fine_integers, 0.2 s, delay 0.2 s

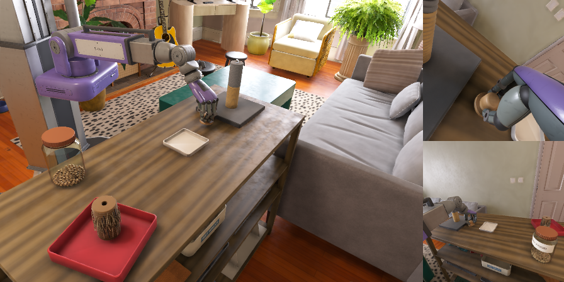R 681 -226 39, 0 0 -100, 88 -48 0, 25, tips 14 26 122, 22 67 123, 4 65 123, -13 60 120, -28 61 108. Base. Camera 841 -1162 568, -12 82 -56, 98 19 7
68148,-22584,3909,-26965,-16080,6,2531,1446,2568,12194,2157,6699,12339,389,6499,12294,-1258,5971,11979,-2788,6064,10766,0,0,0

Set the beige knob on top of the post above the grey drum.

69066,-20795,10129,-25186,-18742,-6,1043,1674,4332,11688,2063,5480,12145,418,6074,12164,-1260,5964,11980,-2784,6057,10766,6,2,0
